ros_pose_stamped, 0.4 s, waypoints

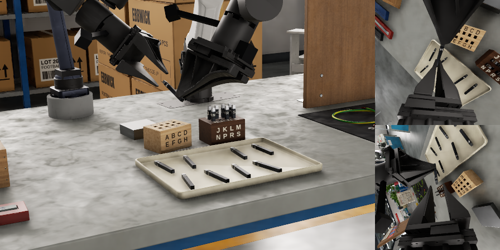R 364 26 135, 66 46 -60, -32 -55 -77, 25. L 423 40 116, -8 -50 -86, -27 84 -47, 5. Camera 1297 -476 330, -83 50 -26, 52 85 -3
right_pose: {position: {x: 0.3643, y: 0.0264, z: 0.1353}, orientation: {x: -0.840, y: 0.304, z: -0.259, w: 0.368}}
right_gripper: {position: 0.0247}
left_pose: {position: {x: 0.4234, y: 0.0396, z: 0.1156}, orientation: {x: 0.122, y: -0.957, z: 0.253, w: 0.074}}
left_gripper: {position: 0.0048}

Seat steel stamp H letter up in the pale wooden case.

right_pose: {position: {x: 0.3805, y: 0.0286, z: 0.1287}, orientation: {x: -0.839, y: 0.305, z: -0.258, w: 0.369}}
left_pose: {position: {x: 0.4235, y: 0.0396, z: 0.1156}, orientation: {x: 0.122, y: -0.957, z: 0.254, w: 0.074}}
left_gripper: {position: 0.0000}
